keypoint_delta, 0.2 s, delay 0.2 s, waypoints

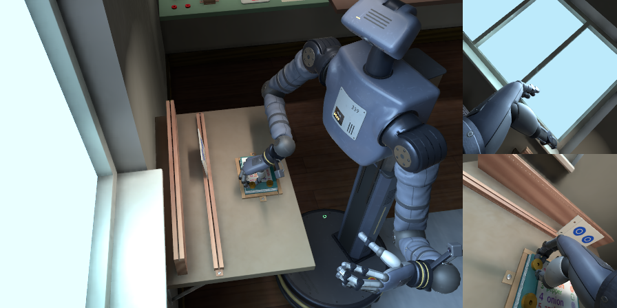R 56 1269 958, 0 100 0, -100 0 4, 15, tips 7 32 123, 24 63 124, 6 62 124, -10 43 56, -22 42 51. L 262 869 462, -81 -13 58, 54 26 80, 96, tips 15 12 123, 21 -106 124, 4 -106 125, -13 -107 122, -28 -104 102. Camera 1313, -1 75 66, 100 2 0

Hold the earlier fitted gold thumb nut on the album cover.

R501499498484500501515500504t517530487i497486495m500487495r500499500l501500500 L500500500501499500500499500
